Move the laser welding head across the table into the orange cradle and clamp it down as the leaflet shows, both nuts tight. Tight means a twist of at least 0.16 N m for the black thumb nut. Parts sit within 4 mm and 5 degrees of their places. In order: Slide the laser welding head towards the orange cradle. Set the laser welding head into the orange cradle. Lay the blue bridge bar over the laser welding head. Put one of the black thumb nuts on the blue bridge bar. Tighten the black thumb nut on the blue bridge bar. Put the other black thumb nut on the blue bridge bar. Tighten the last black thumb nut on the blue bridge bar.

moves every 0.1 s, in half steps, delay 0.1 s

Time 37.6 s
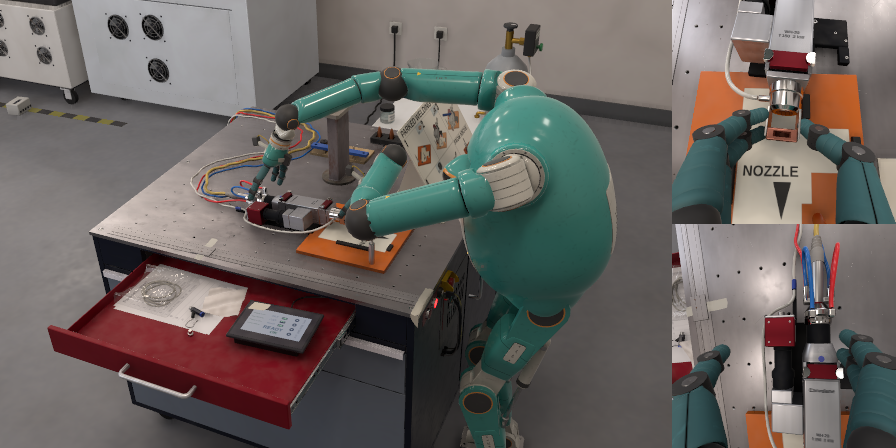C532 R445775726466594507545510589121t500430645i512568647m488568647e536706740 L504786706451584524543500590031t500523645i512475647m488475647e513739620

Lt500502500i500498500m500498500
Lt500503500i500497500m500497500
Lt500504500i500496500m500496500
Lt500506500i500496500m500496500
L496508500500502498500
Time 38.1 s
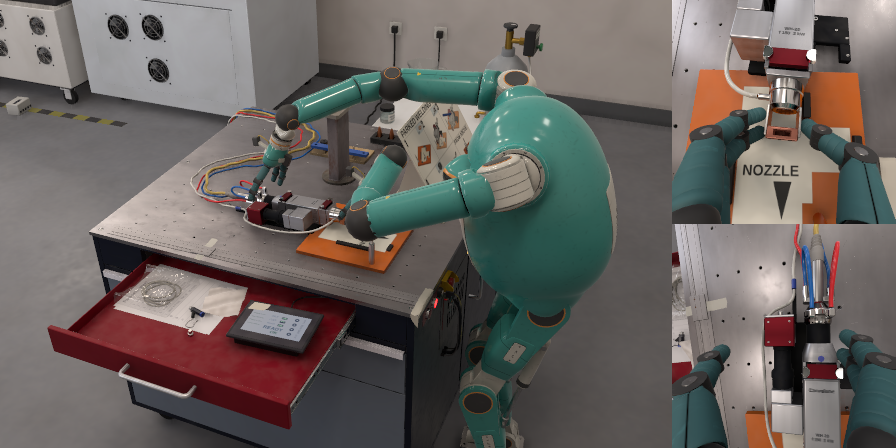C532 R445775726466594507545510589121t500430645i512568647m488568647e536706740 L505787705451584523543500590038t500527645i512472647m488471647e513740620

L494516503502506498500m500499500
L492520503502508498500
L494518503502506498500
L496510502502504498500
L498504502
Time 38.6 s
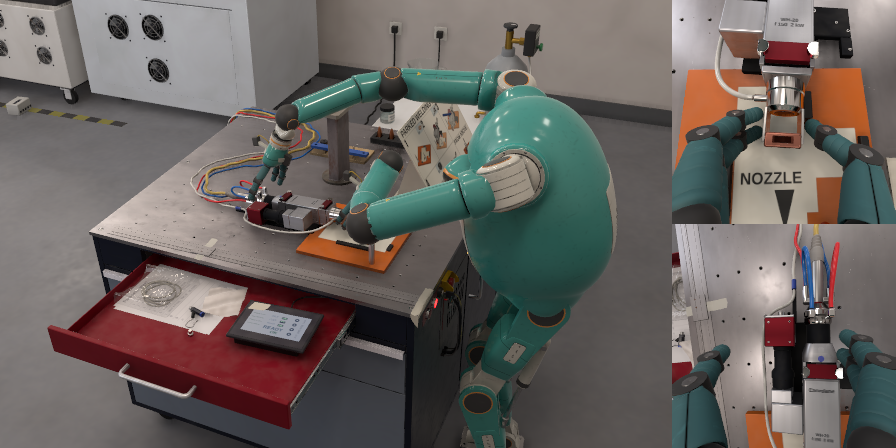C532 R445775726466594507545510589121t500430645i512568647m488568647e536706740 L503791706454585526547499588046t500532645i512469647m488469647e513741618

hold
hold
hold
Re500490498
Re499482492
Re499480488
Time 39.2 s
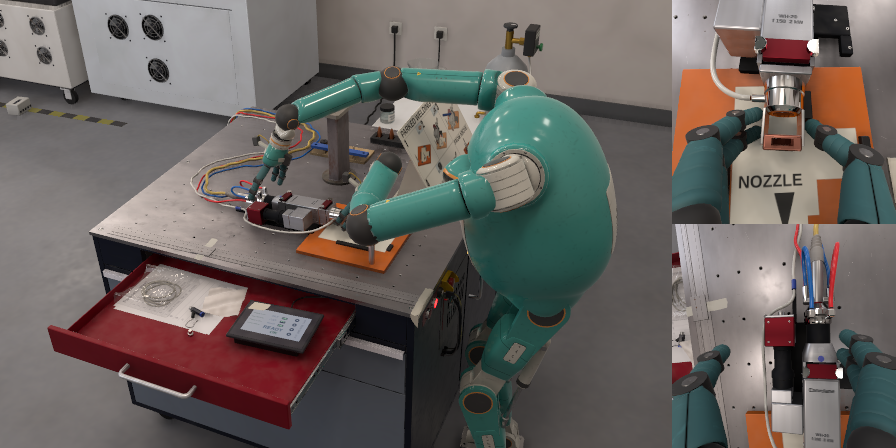C532 R445775726465594507545510589121t500430645i512568647m488568647e536705740 L503791706454585527548498588046t500532645i512469647m488469647e514741618

Re500480486
Re498482486
Re498482486
R500502500e498484484
Re501486488
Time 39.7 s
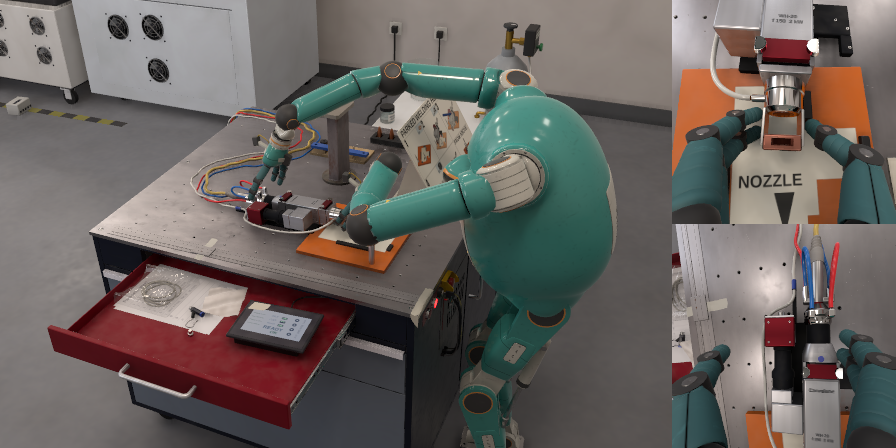C532 R445775726465594507545510589121t500430645i512568647m488568647e536700737 L503791706454585527548498588046t500532645i512469647m488469647e514741618

hold
hold
hold
R495510513501504506500t500502500 Lt500495500i500506500m500505500
R491524523503508510500t500506502i500497501m500497501 L500498500t500488500i500512500m500512500
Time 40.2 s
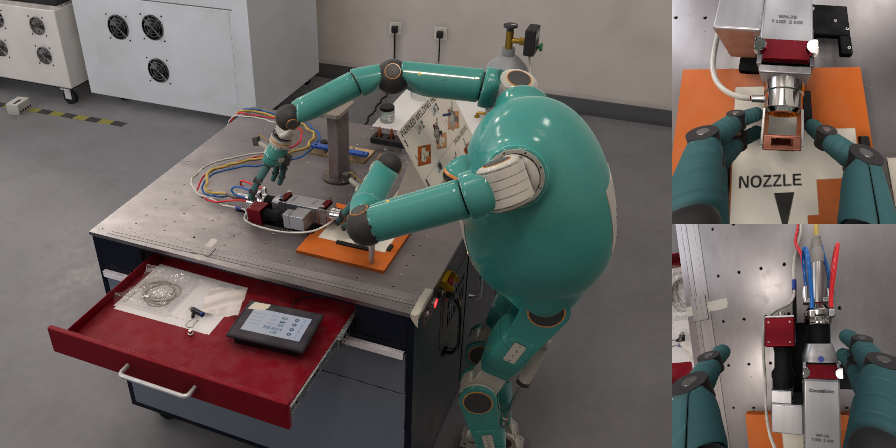C532 R445775726465593507546510588121t500430645i512568647m488568647e536698735 L503791706454585527548498588046t500532645i512469647m488469647e513741618

R491534525503506510500t500501500i500501500m500501500 Li500512500m500513500
R492536519503504508500t500503501i500498501m500498501 Lt500499499i500502499m500502499
R495536511t500505501i500496501m500496501 Lt500493497i500507497m500505497
R500538502500502502500t500509502i500493502m500493502 Lt500484493i500514495m500512495
R500538500i500494501m500494501 Lt500478491i500518494m500517494
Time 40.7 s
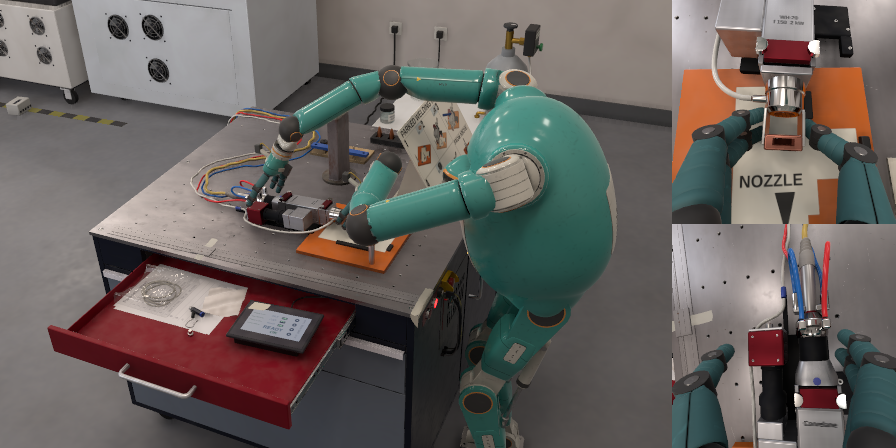C532 R443785731459591511549511587113t500436647i512566648m488566648e536703736 L503791706454585527548498588033t500525645i512475647m488475646e513741618

R500538502t500494498i500503498m500503498
R500534500i500505498m500505498 Lt500478491i500520493m500519494
R502528500t500491498m500505498
R500514500t500497499 Lt500478492
Rm500501500 Lm500518494
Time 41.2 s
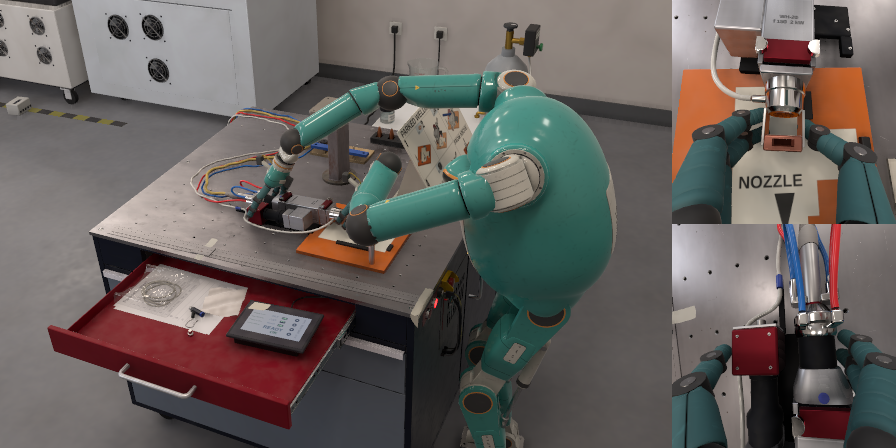C532 R443793731459591511549512586119t500431646i512567647m488567647e535710735 L503791706454585527548498588031t500524644i512476646m488476646e513741618

hold
Rt500506500i500496500m500495500
Rt500513500i500489500m500488500
Ri500489500m500488500
Rt500508500i500494500m500489500
R500500500t500501502i500496501m500499501
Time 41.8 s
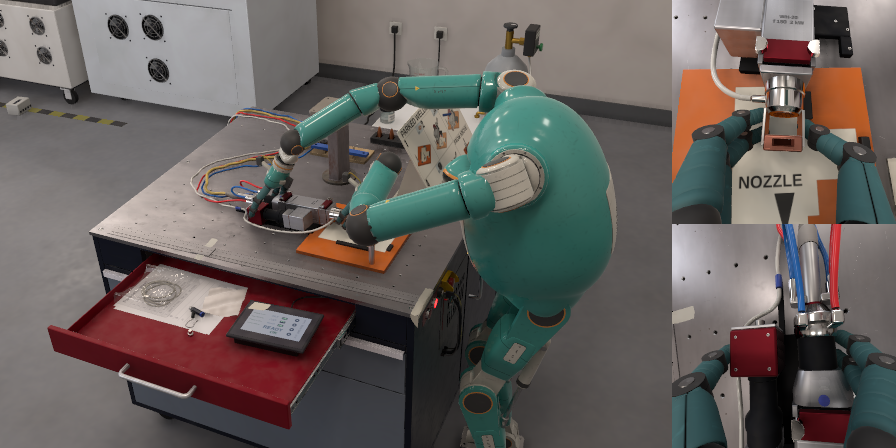C532 R443794731459591511549512586104t500439645i512562646m488558646e535711735 L503791706454585527548498588031t500524644i512475646m488476646e513741618

Rt500512503i500488502m500492502
Rt500523503i500480503m500484502
Rt500526501i500478502m500481501
Rt500528500i500475501m500479500
hold
Rm500479501
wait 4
R498502502 L502496500
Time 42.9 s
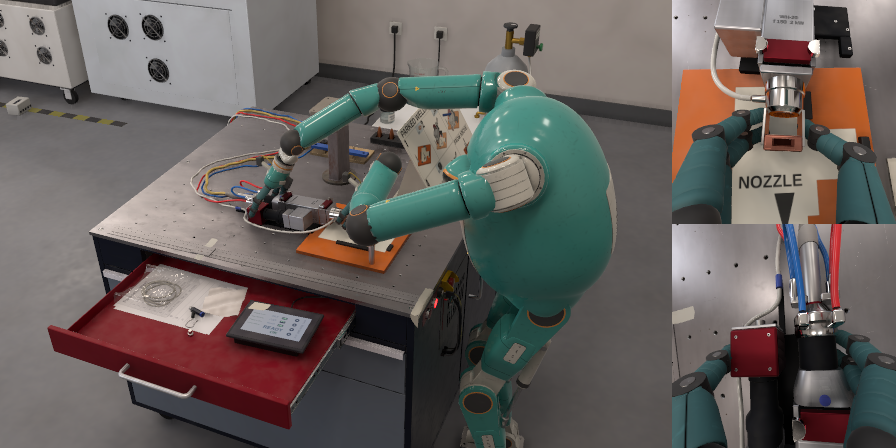C532 R443794731459590511549512586102t500440646i512561647m488558647e535711735 L503791706454585527548498588031t500524644i512475646m488476646e513741618

hold
hold
R498492504 L502488502
R498480502 L502478502
R498466502 L502466500
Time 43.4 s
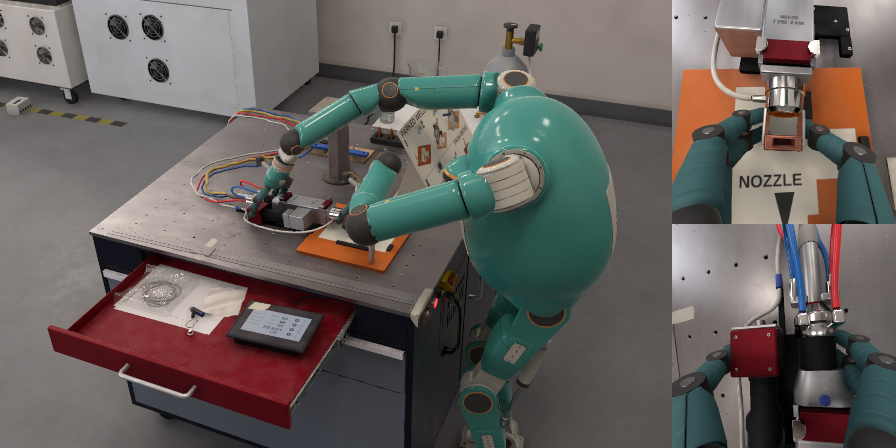C532 R443793731460591511549511586102t500440646i512561646m488558647e535711735 L503791706455585527548498588031t500524645i512476646m488476646e513741618

R498448502e502460502 L502458498
R500440500 L506450497
R500444498 L506456497
R502450500 L506474497
R502460500 L504484498
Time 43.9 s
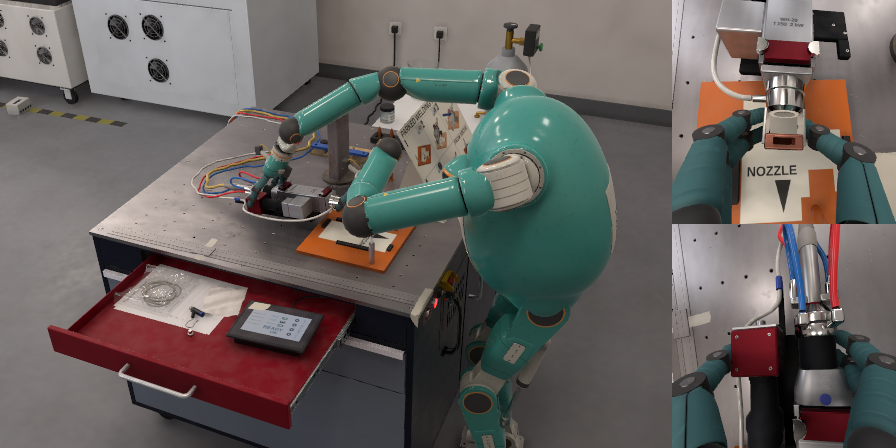C532 R443784731459591511549512586102t500441646i512561647m488558647e536704736 L503781706454585527548498588031t500524645i512476646m488477646e512736619

R500472500
hold
hold
hold
B499500500
B492501502
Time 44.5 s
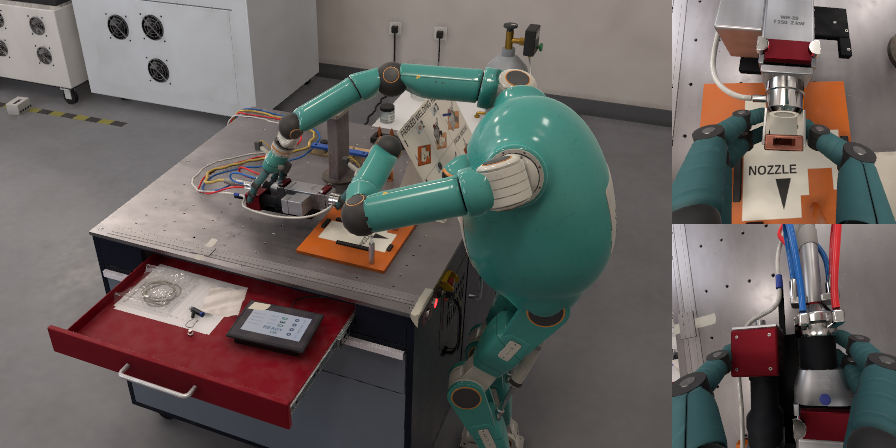C532 R443782731459591511549512586102t500441646i512561646m488558647e536701737 L503779707454585527548498588031t500524645i512476646m488477646e511735619

B480501504
B466502507
B454503510
B445504512
B440504513
